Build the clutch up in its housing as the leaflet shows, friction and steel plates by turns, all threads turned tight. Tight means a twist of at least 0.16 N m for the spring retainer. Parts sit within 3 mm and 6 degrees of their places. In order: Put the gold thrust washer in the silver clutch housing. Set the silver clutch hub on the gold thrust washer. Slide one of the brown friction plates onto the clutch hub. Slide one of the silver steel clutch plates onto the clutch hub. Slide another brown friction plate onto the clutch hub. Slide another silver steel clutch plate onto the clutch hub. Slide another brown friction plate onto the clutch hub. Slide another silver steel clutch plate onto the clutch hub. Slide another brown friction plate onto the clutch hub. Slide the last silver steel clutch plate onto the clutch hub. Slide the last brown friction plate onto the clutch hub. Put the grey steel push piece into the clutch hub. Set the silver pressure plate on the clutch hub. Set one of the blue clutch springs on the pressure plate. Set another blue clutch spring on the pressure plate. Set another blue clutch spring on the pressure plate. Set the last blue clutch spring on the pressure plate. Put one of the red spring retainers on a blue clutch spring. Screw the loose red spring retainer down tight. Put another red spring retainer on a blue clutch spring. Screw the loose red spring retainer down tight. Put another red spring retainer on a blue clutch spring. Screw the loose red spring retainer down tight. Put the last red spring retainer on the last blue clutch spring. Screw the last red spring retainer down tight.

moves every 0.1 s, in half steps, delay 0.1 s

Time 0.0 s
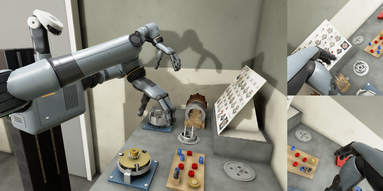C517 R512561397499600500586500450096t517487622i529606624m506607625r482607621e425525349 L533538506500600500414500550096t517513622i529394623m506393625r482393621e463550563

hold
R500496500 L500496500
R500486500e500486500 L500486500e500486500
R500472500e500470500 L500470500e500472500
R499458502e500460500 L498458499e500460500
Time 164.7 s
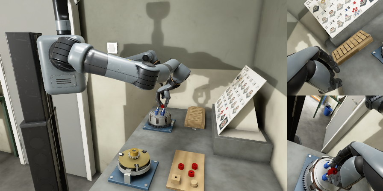C517 R529593510499600499419500558014t517531623i525562624m506560624r487542557e504532426 L537578573500600500404500530013t517468624i525438624m506439624r487460566e428548594

R501500498501500498500
hold
hold
R499508502
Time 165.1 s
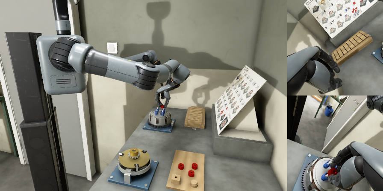C517 R529593511500600499418500558014t516531623i525562624m506560624r486543556e504533427 L537578572500600500405500530013t517468624i525438624m506439624r487460566e428548594

R500518500503500500500
R500520500
R502514501
R500510500t502514496
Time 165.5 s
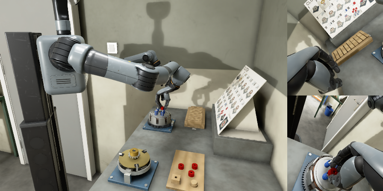C517 R529596511500600501418499558014t516531623i525562624m506560624r486543556e503534427 L537578572500600500405500530013t517468624i525438624m506439624r487460566e428548594

R499508502
R500508500
R501508498
hold
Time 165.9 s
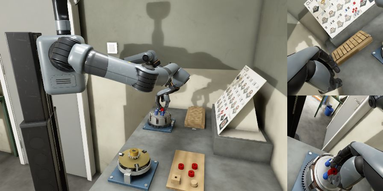C517 R529598511500600500418499558014t516531623i525562624m506560624r486543556e503535428 L537578572500600500404500530013t517468624i525438624m506439624r487460566e428548594

R500502500
hold
hold
R501500498498550499500e498500445
R501500498498598499500
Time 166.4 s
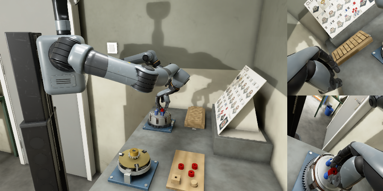C517 R529599511500600501418499558014t516531623i525562624m506560624r486543556e503535428 L537578572500600500404500530013t517468624i525438624m506439624r487460566e428548594

R501500496500610500500
R500500497501602498500
R498500499501596498500e474522436
R497500500503594500500
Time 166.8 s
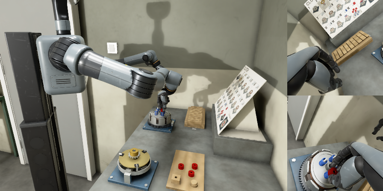C517 R529599511500600499478501598014t516531623i525562624m506560624r486543556e500536409 L537578572500600500404500530013t517468624i525438624m506439624r487460566e428548594

R497498500503594500500e464556474
R497500500501600498500
R499500502501610498500
R499498502501616498500
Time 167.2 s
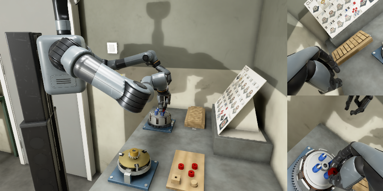C517 R528599511500600500547501588014t516531623i525562624m506560625r486543556e493547403 L537578572500600500404500530013t517468624i525438624m506439624r487460566e428548594

R499498502500620500500t502511497i499492498m500494497
R499498502498622499500t501505499i500497499m500498499e481550597
R499498502498616499500t500499500i500501500m500501500
R499494502498540499500m500501500
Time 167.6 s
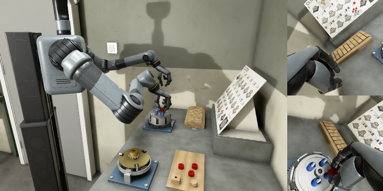C517 R528598511499600501598501520014t516531623i525563625m506560624r486543556e487561417 L537578572500600500405500530013t517468624i525438624m506439624r487460566e428548594

R497492500498446499500t500499500i500502500m500502500
R498492496498394499500t500498500i500502500m500502500e524456409
R499492494500382500500e527440409
R498492499502382501500t500499500e527434427
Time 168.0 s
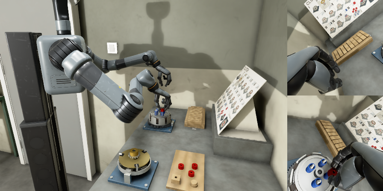C517 R528598511500600499593500536019t516529623i525565625m506564625r486543556e488559413 L537578572500600500405500530013t517468624i525438624m506439624r487460566e428548594

R499496502502384501500e531428451
R502498501502392501500t500501500
R503498500502400501500 L499500502
R502498497502406501500
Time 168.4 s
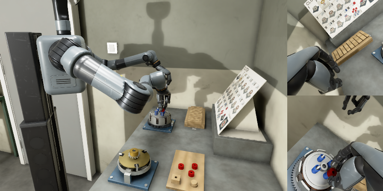C517 R528597511500600499526501597020t516528623i525566625m506564625r486543556e497540403 L537578572500600500404500530013t517468624i525438624m506439624r487460566e428548594

R504500498502406501500t501500500m500502500r500498504
R502502501500404503500m500499500r500497508
R500506503499398502500t501504500m500496500r500498510 L502500501
R500506503499388502500m500499500
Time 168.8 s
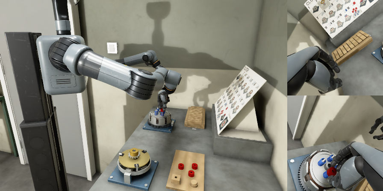C517 R529598510501600500457501590020t516528623i525567625m506564625r487540562e502536415 L537578572500600500404500530013t517468624i525438624m506439624r487460566e428548594

R496504502500442503500t500504500
R497502500499538502500t500501500i500498500m500498499
R497502498500594500500t501507498i500495499m500495498r500500498
R494500495500602500500t502513496i499493498m500492497r500500497
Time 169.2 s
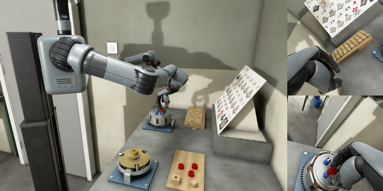C517 R529599511500600499437501578017t516531624i525566625m506563625r487540567e502536419 L537579573500600500404500530013t517468624i525438624m506439624r487460566e428548594

R494500498502598501500t502514496i499492498e475516429
R495500503503596500500i499491498m500493498r500500497e468538447
R495498503503594500500r500500497
R495498503501598498500t503513496r500500497
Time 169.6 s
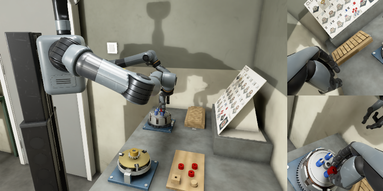C517 R529599510500600499506501600013t516533623i525565625m506560624r487541564e497540404 L537578572500600500405500530013t517468624i525438624m506439624r487460566e428548594

R495498503501606498500r500500497
R495498506501614498500r500500497
R497498508501618498500
R498498506501622498500t502508498i500495499m500497499 L499500502
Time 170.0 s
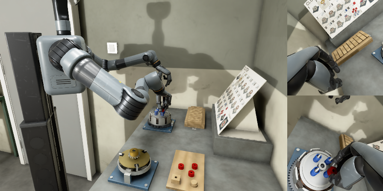C517 R528599510499600499581501559012t516533623i525564625m506559624r487541559e488558410 L537578572500600500405500530013t517468624i525438624m506439624r487460566e428548594

R499498507501622498500t500501500i500499500m500499500r500500501
R498496506500576497500t500499500i500501500m500501500r500500502
R499492504500484497500t500499500i500502500m500502500
R500492500498410499500t501499500i500503500m500502500e522464421
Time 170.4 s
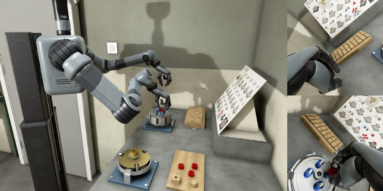C517 R528598511500600500600500499016t514531623i525565625m506560624r487541560e485564421 L537578573500600500404500530013t517468624i525438624m506439624r487460566e428548594

R500492497500382500500t501498500i500503500m500503500e528446404
R500492497502380501500i500501500e526438419
R500494500502384501500e530430440
R502496501502388501500
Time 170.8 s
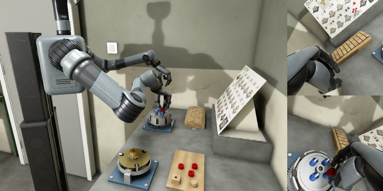C517 R528597511500600499574501567020t516529623i525568625m506563624r487541561e489555407 L537578572500600500404500530013t517468624i525438624m506439624r487460566e428548594

R503498500502396501500
R504498498502402501500m500501500
R504498498502404501500i500499500m500502500r500500503
R502500501502404501500t501500500
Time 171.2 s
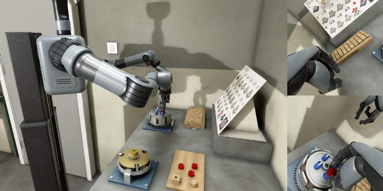C517 R528597510501600499505501600021t516528623i525567625m506564624r487541561e497540404 L537578572500600500404500530013t517468624i525438624m506439624r487460566e428548594

R499502504500400503500t501505500i499494499m500496500r500500506
R500506503500390503500t501502500i500497499m500499500r500500504
R499504502500420503500t501506499i500496499m500498499r500500501
R497504500499508502500t501510497i500494498m500496498r500500497
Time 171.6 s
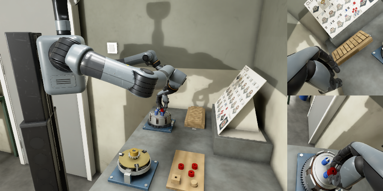C517 R529598510501600500435500576017t517531624i525565625m506563625r487540566e502537419 L537578572500600500404500530013t517468624i525438624m506439624r487460566e428548594

R498502499497582500500t501514495i499493498m500494497
R497500498500604500500r500500497
R496500499502600501500t502513496i499492498r500500497e476514424
R496500502502596501500m500494498e466536443
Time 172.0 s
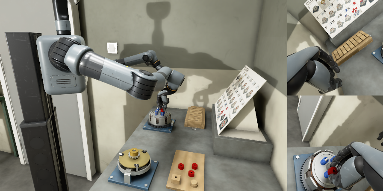C517 R529599510501600499466501594014t516533622i525564624m506562623r487540563e500538411 L537578572500600500405500530013t517468624i525438624m506439624r487460566e428548594

R498500503501596498500r500500497
R498500503501600498500
R498500503501608498500t503513496m500495498r500501497
R498500503501614498500
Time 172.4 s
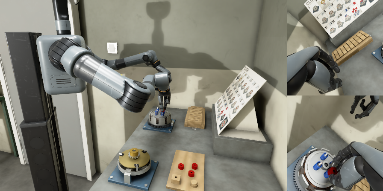C517 R528599510499600499545501589013t516533623i525564624m506561623r487541559e491550403 L537578572500600500405500530013t517468624i525438624m506439624r487460566e428548594

R499498504501618498500
R501498506501622498500t502509498i500495499m500497499
R501498506500622497500t500502500i500499500m500499500
R499498504500592497500t500499500i500501500m500501500r500500501
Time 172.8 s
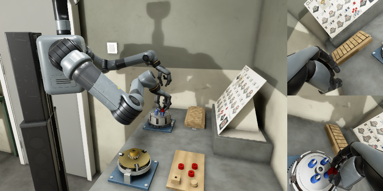C517 R528598511499600500594501533014t516532623i525564624m506561623r487541558e486561414 L537578572500600500404500530013t517468624i525438624m506439624r487460566e428548594

R500494503498504499500i500502500m500502500
R500492500498422499500t501499500i500502500e522470428
R499490494500386500500e530452401
R499492494502380501500i500499500e527442412
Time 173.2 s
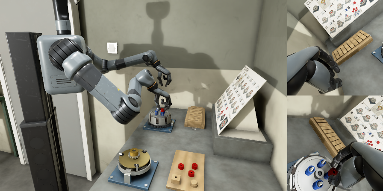C517 R528598511500600499594500534019t516530623i525566625m506564624r487541559e487560412 L537578573500600500404500530013t517468624i525438624m506439624r487460566e428548594

R501496498502382501500i500499500e530434434
R502496501502388501500t500499500m500501500r500499502
R502498501502396501500
R503498500502402501500
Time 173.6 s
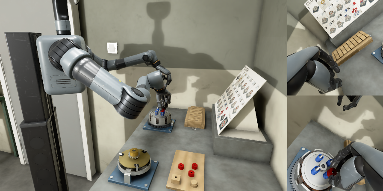C517 R528597511500600499544501590018t516530623i525565625m506564624r487541559e492549403 L537578572500600500405500530013t517468624i525438624m506439624r487460566e428548594

R504500498502402501500t500499500i500501500r500500503
R503500500500402503500r500500504
R500502503500398503500t501503500m500498501r500500506
R500506503500388503500t501504500m500497501
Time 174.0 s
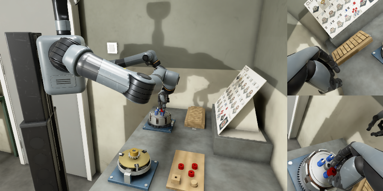C517 R529597510501600499464501593020t516529623i525566625m506565624r487540564e501538413 L537578572500600500404500530013t517468624i525438624m506439624r487460566e428548594

R499506502500396503500t501504500m500496500
R497502500499438502500t500501500i500498500m500500499
R497500500t501506498i500496499m500499499r500500498
R497500498499498502500t501512496i499493498m500497498r500500497
